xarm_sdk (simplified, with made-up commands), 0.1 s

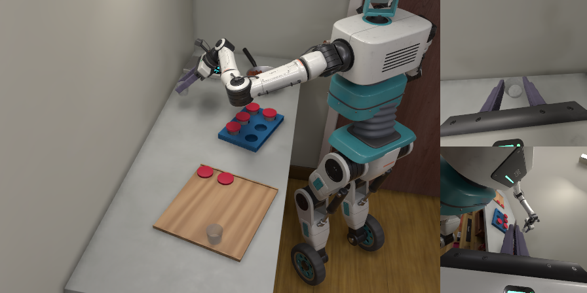R 287 -109 291, -10 98 -19, 69 21 69, 3. L 524 562 116, 44 56 -71, 79 -61 1, 51. Base. Camera -928 1262 1091, 66 -41 -63, -52 -85 1
right.set_servo_cartesian([286.8, -109.1, 291.1, 105.6, -44.4, 175.0])
right.set_gripper_position(23)
left.set_servo_cartesian([523.6, 561.8, 115.6, 179.5, -45.1, 52.6])
left.set_gripper_position(337)
base.move(0.0, 0.0, 0.0)

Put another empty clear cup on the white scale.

right.set_servo_cartesian([286.9, -109.1, 291.1, 105.6, -44.4, 175.0])
right.set_gripper_position(0)
left.set_servo_cartesian([539.0, 545.1, 115.0, 179.5, -45.1, 48.9])
left.set_gripper_position(323)
